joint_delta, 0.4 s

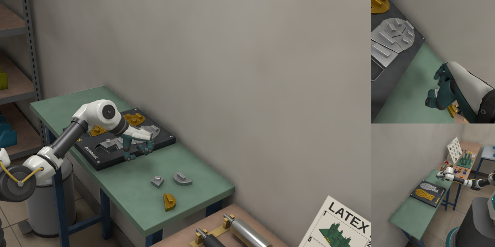R joints 9 31 103 5 -78 21, 475 -455 56, -2 -22 -97, 94 -34 6, 18, tips 17 23 106, 17 70 108, 7 43 74, -10 40 66, -21 39 59. Torso joints 458. Base. Camera -339 -1183 829, 71 49 -50, 60 -80 7

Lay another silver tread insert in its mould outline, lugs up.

R599459329304412657501t500500500i500500500m500500500r500500500l501500500 B500500500
